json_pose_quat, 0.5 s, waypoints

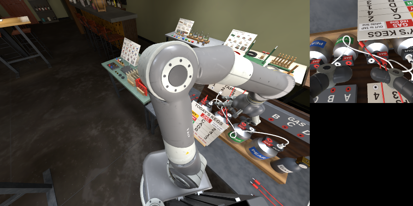R 236 -378 1174, 10 -30 -95, 95 32 0, 28, tips 0 -26 158, 30 122 159, 0 25 160, -30 123 158. Base. Camera 16 142 1669, 62 -12 -77, -19 -98 0
{"arm": {"position": [0.236, -0.378, 1.174], "rotation": [0.127, 0.577, 0.801, -0.093], "gripper": 0.028, "thumb": [0.000, -0.026, 0.158], "index": [0.030, 0.122, 0.159], "middle": [0.000, 0.025, 0.160], "ring": [-0.030, 0.123, 0.158]}, "base": [0.000, 0.000, 0.000]}

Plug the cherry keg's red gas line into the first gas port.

{"arm": {"position": [0.253, -0.368, 1.175], "rotation": [0.127, 0.576, 0.802, -0.089], "index": [0.030, 0.126, 0.156], "ring": [-0.030, 0.126, 0.156]}}
